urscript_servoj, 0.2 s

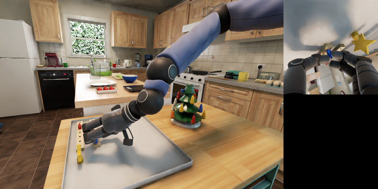R joints 98 23 -123 116 -26 -50 72, 792 91 39, 70 36 -62, -16 92 36, 1, tips 0 -14 159, 15 11 160, -15 8 159. Torso joints 663. Base. Camera 370 261 318, 69 -67 -26, -69 -72 3
servoj([1.7029, 0.3976, -2.1420, 2.0326, -0.4587, -0.8691, 1.2584])
rq_move(254)
set_thumb([0.000, -0.014, 0.159])
set_index([0.015, 0.011, 0.160])
set_middle([-0.015, 0.008, 0.159])
set_torso([0.663])
set_base([0.000, 0.000, 0.0000])

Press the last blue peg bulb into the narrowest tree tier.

servoj([1.7035, 0.3981, -2.1410, 2.0350, -0.4617, -0.8705, 1.2608])
set_thumb([0.000, -0.013, 0.157])
set_index([0.015, 0.008, 0.158])
set_base([0.000, 0.000, -0.0001])
